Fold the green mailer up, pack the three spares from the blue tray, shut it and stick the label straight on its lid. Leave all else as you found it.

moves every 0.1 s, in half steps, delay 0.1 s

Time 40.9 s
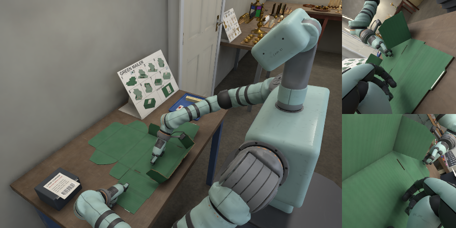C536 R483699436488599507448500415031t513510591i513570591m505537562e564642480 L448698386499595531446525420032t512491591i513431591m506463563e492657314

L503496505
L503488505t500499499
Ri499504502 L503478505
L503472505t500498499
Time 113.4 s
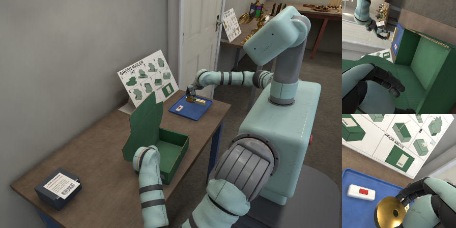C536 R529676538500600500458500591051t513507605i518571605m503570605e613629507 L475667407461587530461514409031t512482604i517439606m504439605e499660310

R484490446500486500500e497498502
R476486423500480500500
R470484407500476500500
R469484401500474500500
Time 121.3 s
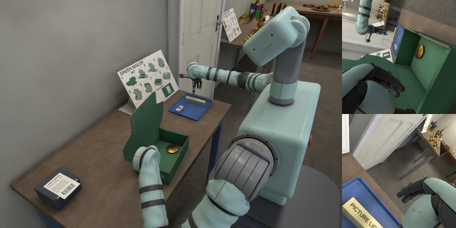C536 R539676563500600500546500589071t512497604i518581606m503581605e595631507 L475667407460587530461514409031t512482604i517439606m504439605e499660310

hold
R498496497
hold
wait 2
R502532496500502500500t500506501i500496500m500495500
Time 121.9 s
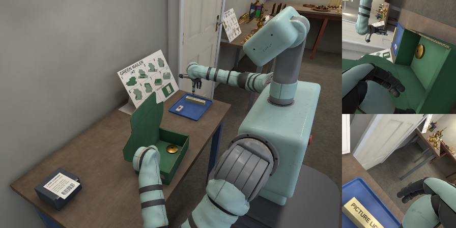C536 R538676563500600500545500589071t512497604i518581606m503581605e595632506 L475667407461587530461514409031t512482604i517439606m504439605e499660310

R502566496501506502500
R502566496t500506500i500496500m500495500
R502552496i500496500m500495500
R501542497t500503500i500496500m500495500
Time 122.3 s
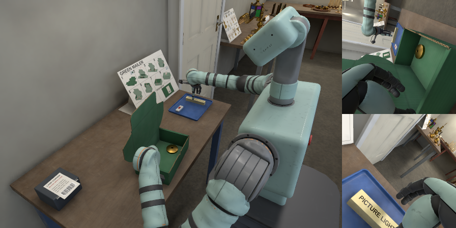C536 R538687562500600500548500588062t512502605i518577606m503576605e593635504 L475667407461587530461514409031t512482604i517439606m504439605e499660310

R501532497t500504500i500496500m500495500
R502516499t500504500i500496500m500495500
R502504499t500504500i500496500m500495500
Rt500504500i500496500m500495500
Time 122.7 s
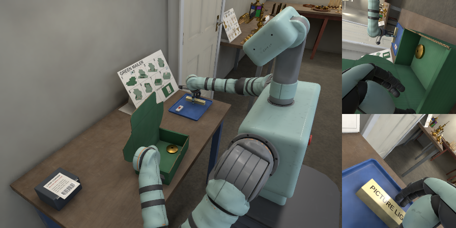C536 R538695562500600500548500588052t512507605i518572606m504570605e591638503 L475667407461587530461514409031t512482604i517439606m504439605e499660310

Rt500504500i500496500m500495500
Rt500504500i500495500m500495500
Rt500504500i500495500m500495500
Rt500504500i500495500m500495500
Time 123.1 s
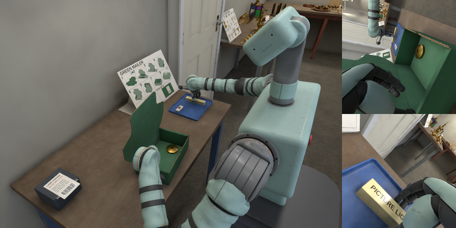C536 R538695562499600500548500588042t512511605i518567606m504564605e591638503 L475667407461587530461514409031t512482604i517439606m504439605e499660310

Rt500504500i500494500m500495500
Rt500504500i500494500m500495500
Rt500505500i500494500m500495500
Rt500505500i500494500m500494500
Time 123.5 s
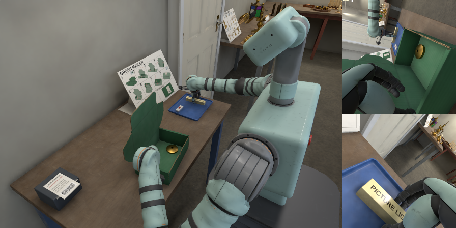C536 R538695562499600500548500588031t512516605i518560606m504558605e591638503 L475667407461587530461514409031t512482604i517439606m504439605e499660310

Rt500505500i500494500m500494500
Rt500505500i500494500m500494500
Rt500501500i500494500m500500499
Rt500503499i500498499m500498499
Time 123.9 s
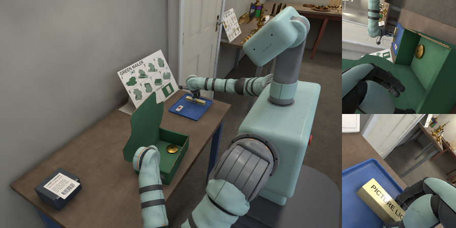C536 R538695562499600500548500588021t512519605i518554606m504553606e591638503 L475667407460587530461514409031t512482604i517439606m504439605e499660310

R501494497t501509498i500496498m500497498
R502480496t501514497i499493498m500495499
R503462498t501516496i499491497m500494498
R502446499e505480511
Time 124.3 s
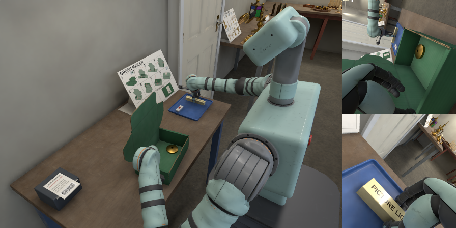C536 R538694562499600500548500588020t513520605i518553605m503552605e592638503 L475667407461587530461514409031t512482604i517439606m504439605e499660310

R502434499t501515496i500490497m500493498e506476513
R502430499e505478511
R502438496e502482511
R501460497
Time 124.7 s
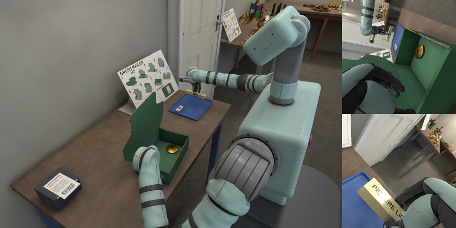C536 R538681562499600500548500588018t513521605i518552606m503552606e594633505 L475667407461587530461514409031t512482604i517439606m504439605e499660310

R501484497
hold
hold
hold
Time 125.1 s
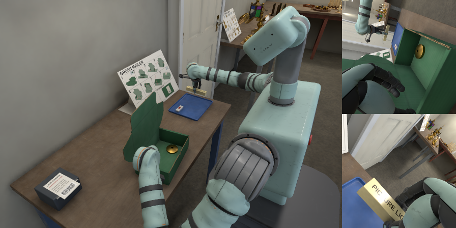C536 R538676562499600500548500588018t513521605i518552606m503552606e595632506 L475667407460587530461514409031t512482604i517439606m504439605e499660310

hold
hold
R503496498
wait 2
R501496497
hold
R496494483500494500500
R490492459500482500500
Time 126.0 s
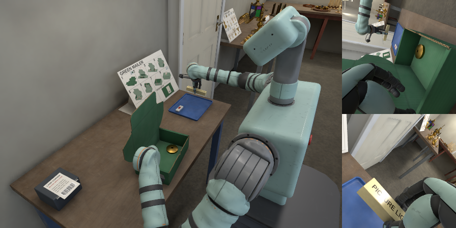C536 R538676562499600500547500588018t513521605i518552606m503552606e595632506 L475667407461587530461514409031t512482604i517439606m504439605e499660310

R482490433500470500500
R472488410500460500500
R467486399500454500500
R467486395499450498500
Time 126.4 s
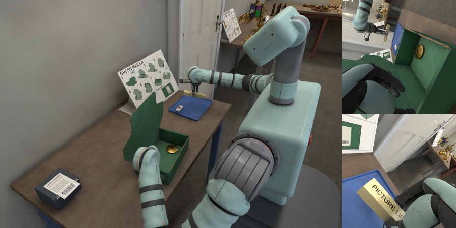C536 R533675546499600501524499597018t513521605i518552606m503552606e601634506 L475667407460587530461514409031t512482604i517439606m504439605e499660309

R467486395499450498500
R467488395498452501500e506504498
R465486396498452501500
R467486395499450498500
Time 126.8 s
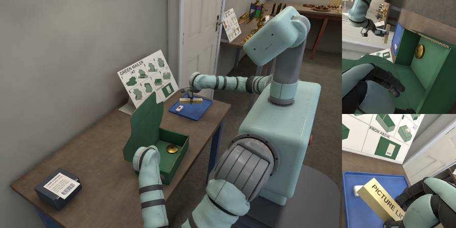C536 R526673524499600501487499599018t513521605i518552606m503552606e604636505 L475667407461587530461514409031t512482604i517439606m504439605e499660310

R467486395499450498500
R467486395498452501500
R467488395498456501500
R465492396498462501500
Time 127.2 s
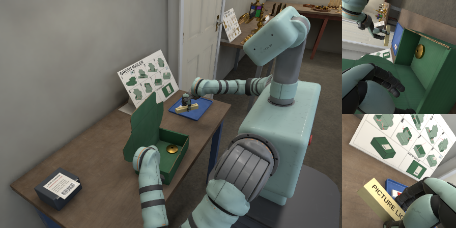C536 R519670501500600501453499588018t513521605i518552606m503552606e601638503 L475667407461587530461514409031t512482604i517439606m504439605e499660310

R465496396498468501500
R465498396500472500500
R465498396500474500500
R468498397497474499500
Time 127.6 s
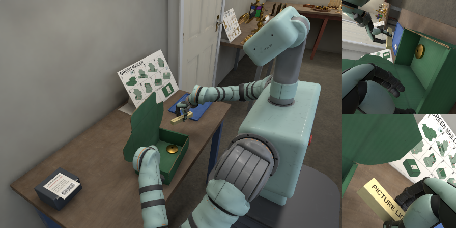C536 R511670479500600501433499575018t513521605i518552606m503552606e591644499 L475667407461587530461514409031t512482604i517439606m504439605e499660310

R468498397497476499500
R466498398500476500500e434512462
R466498398500476500500e436508461
R468498397498476501500
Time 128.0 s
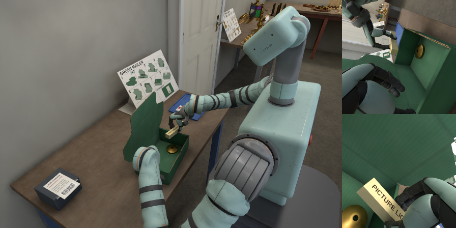C536 R503671456500600501421499561018t513521605i518552606m503552606e577648491 L475667407460587530461514409031t512482604i517439606m504439605e499660310

R469498398498474501500
R467498399498474501500
R472508410498478501500
R479526432498484501500
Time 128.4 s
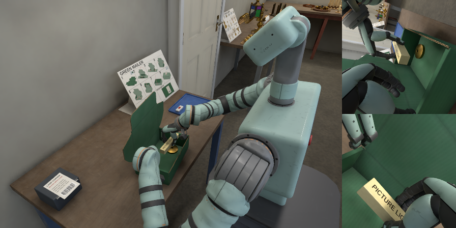C536 R496671434500600501411500545018t513521605i518552606m503552606e564650480 L475667407461587530461514409031t512482604i517439606m504439605e499660310

R489546457498490501500e487502484
R496566483e504504499
R502572499e515510505
R504564502
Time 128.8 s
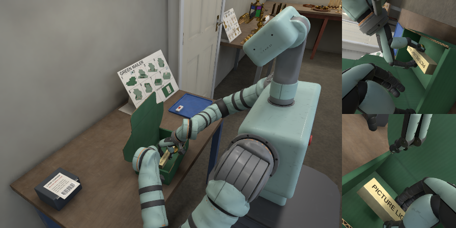C536 R493683426500600500408500540018t513521605i518552606m503552606e560651475 L475667407461587531461514409031t512482604i517439606m504439605e499660310

R504552502
R501540502
R501526502
R503510501
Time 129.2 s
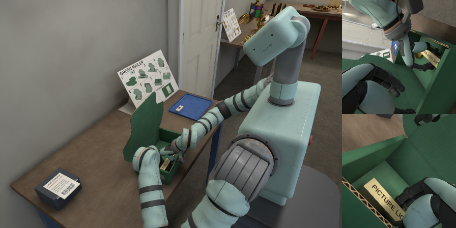C536 R493695426500600500408500540018t513521605i518552606m503552606e563653475 L475667407461587531461514409031t512482604i517439606m504439605e499660310

R503500501500498500500
hold
R503498501500500500500
hold
Rt500512498i499493498m501495498
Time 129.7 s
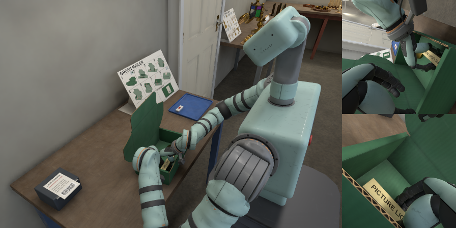C536 R493696426500600500408500539018t513520605i518552606m503552606e563653475 L475667407461587531461514409031t512482604i517439606m504439605e499660310

Rt500504499i500498499m500498499
Rt500499500i500501500m500501500
Rt500499500i500502500m500502500
Rt500499500i500502500m500502500
Rt500498500i500502500m500503500
Rt500495500i500507500m500507500
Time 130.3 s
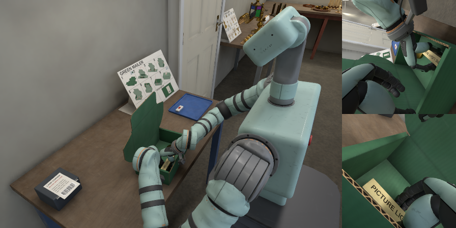C536 R493696426500600500408500539023t512518605i518554606m503553606e563654475 L475667407461587531461514409031t512482604i517439606m504439605e499660310

Rt500494500i500509500m500512500
Rm500511499
Rt500499500i500503500m500508499
Rt500502500m500502500
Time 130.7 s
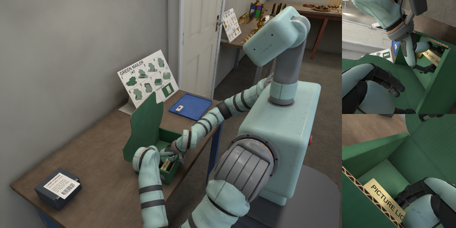C536 R493696426500600500408500539037t512513605i518562606m503564605e563654475 L475667407461587531461514409031t512482604i517439606m504439605e499660310

Rt500503500m500498501
R503492501t500504499i499499499m500501500
R503472501t501509499i499496499m500499500
R503450501t500501500i500501500m500497500e491488504
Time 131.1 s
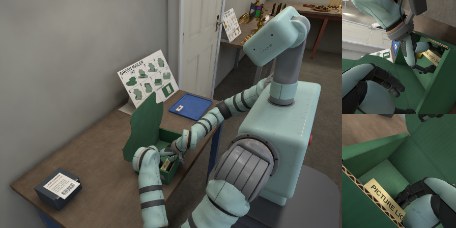C536 R493695426500600500408500539036t512515605i518562605m503565606e563654475 L475667407461587531461514409031t512482604i517439606m504439605e499660310

R502426499i500501500e483484504
R501412502e481484500
R505416511500502500500e485486503
R509426525
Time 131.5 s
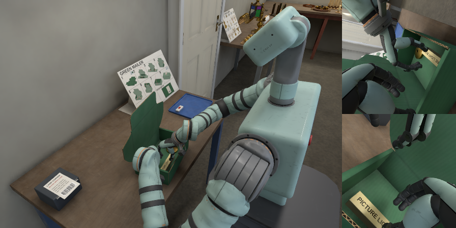C536 R493681426500600500408500539032t513517605i518562605m503563606e560651475 L475667407461587531461514409031t512482604i517439606m504439605e499660310

R516454557500502500500
R524482587
R526496602502502499500
R526496602
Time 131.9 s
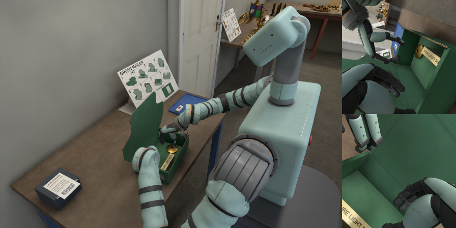C536 R496671438500600500408500540033t513517605i518562605m503562606e565648483 L474667407461587531461515409031t512482604i517439606m504439605e499660310

R525496601
R525496601
R526496602e573464553
R528494601
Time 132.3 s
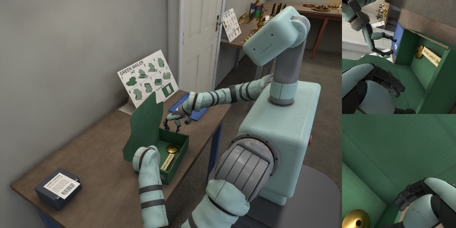C536 R501671461500600500409500541033t513517605i518562605m503562606e580643496 L475667407461587531461514409031t512482604i517439606m504439605e499660310

R525494601
R525496601
R523498600
R521500601
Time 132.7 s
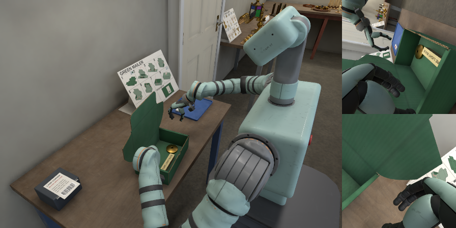C536 R507670483500600500409500541033t513517605i518562605m503562606e595635505 L475667407461587531461514409031t512482604i517439606m504439605e499660310

R515504600500502500500
R511508600
R508512603501502502500
R506512601501504502500
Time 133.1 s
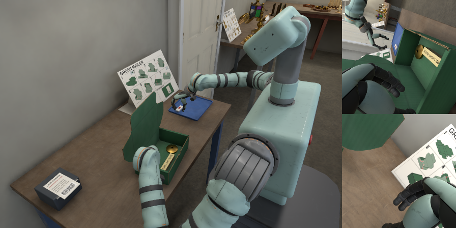C536 R510671506500600500409500541033t512517605i518562605m503562606e605629508 L475667407461587530461514409031t512482604i517439606m504439605e499660310

R506510601
R506510601
R506512601503502501500
R505510592503504501500
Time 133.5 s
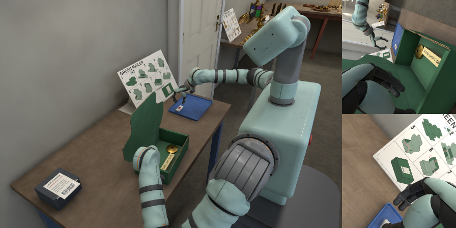C536 R511675528500600499410500543033t512517605i518562605m503562606e606627509 L475667407460587530461514409031t512482604i517439606m504439605e499660310

R503504555
R501500516
hold
hold
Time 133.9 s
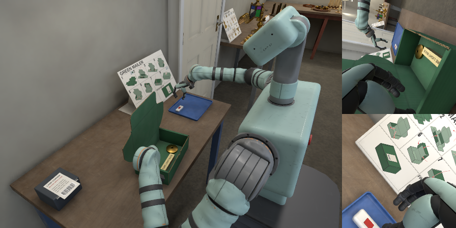C536 R512677542499600500410499544033t512517605i518562605m503562606e603627509 L475667408461587530461514409031t512482604i517439606m504439605e499660310

hold
hold
R499532496499506498500t500495500i500505501m500505500
R498564494499512498500
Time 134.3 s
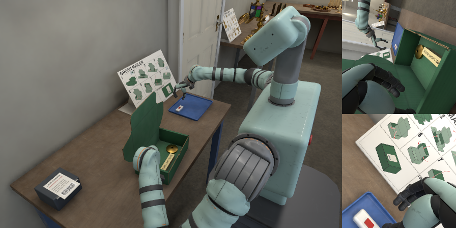C536 R512677542499600500410499544033t512517605i518562605m503562606e603627509 L475667407460587530461514409031t512482604i517439606m504439605e499660310

R498566494500512500500i500504500
R499552496
R501542497500502500500
R502534499
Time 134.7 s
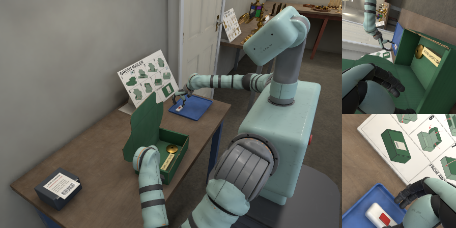C536 R511690541500600500414500551042t512512605i518567605m503567606e600634506 L475667407461587530461514409031t512482604i517439606m504439605e499660310

R502518499
hold
hold
Rt500504500i500497500m500497500
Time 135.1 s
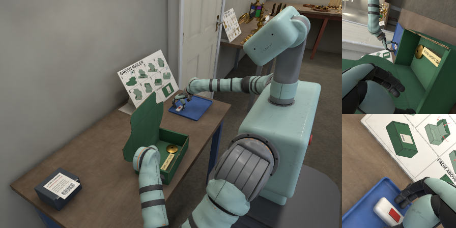C536 R511695541500600500414500551042t512512605i518567605m503567605e599636505 L475667407460587530461514409031t512482604i517439606m504439605e499660310

Rt500506500i500495500m500495500
Rt500506500i500495500m500495500
Rt500505500i500495500m500495500
Rt500505500i500495500m500495500
Rt500505500i500495500m500495500
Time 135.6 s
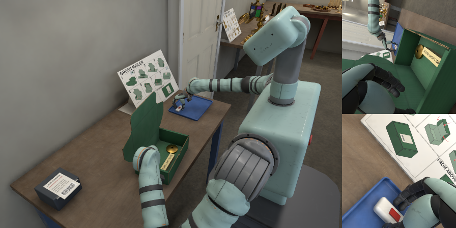C536 R511695541500600500414500551031t512518605i518562605m503562605e599636505 L475667407461587530461514409031t512482604i517439606m504439605e499660310

Rt500505500i500495500m500495500
Rt500505500i500495500m500495500
Rt500501500i500499500m500499500
Rt501506498i500497499m500499499
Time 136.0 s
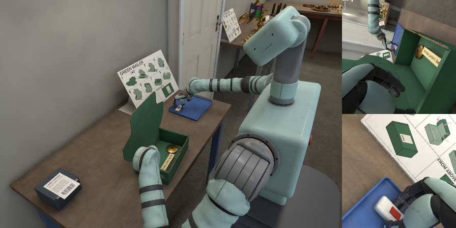C536 R511695541500600500414500551023t512521605i518556606m503556606e599636505 L475667407461587530461514409031t512482604i517439606m504439605e499660310

Rt501512496i500494498m500497498
Rt501515495i500491497m500496498
Rt501514496
Rm500495499
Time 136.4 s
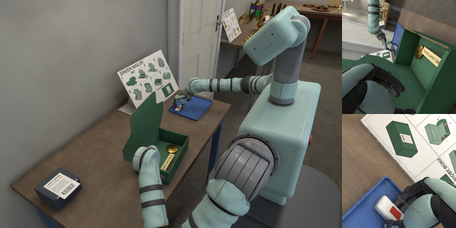C536 R511695541500600499414500551021t513523604i518556605m503557605e599636505 L475667407461587530461514409031t512482604i517439606m504439605e499660310

hold
hold
hold
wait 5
R501494497
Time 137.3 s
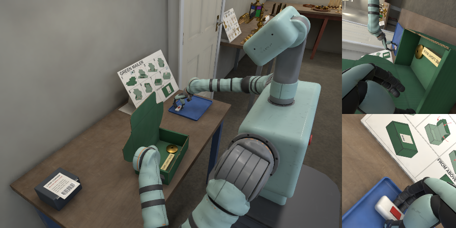C536 R511695541500600500414500551021t513523604i518556605m503557605e599636505 L475667407461587530461514409031t512482604i517439606m504439605e499660310

R501480497
R502462499
R502446499
R501436497
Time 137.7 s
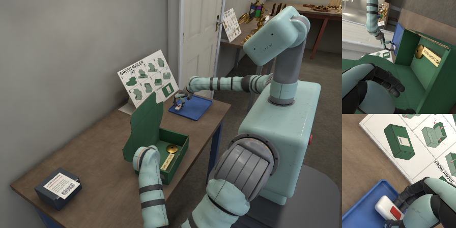C536 R511692541500600500414500551021t513523604i518556605m503557605e600634505 L475667407461587530461514409031t512482604i517439606m504439605e499660310

R501432497
R502436499
R501458497
hold
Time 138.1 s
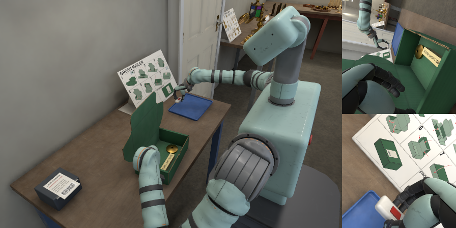C536 R511678541500600500414500551021t513523604i518556605m503557605e602628508 L475667407461587530461514409031t512482604i517439606m504439605e499660310

hold
hold
hold
R500492471
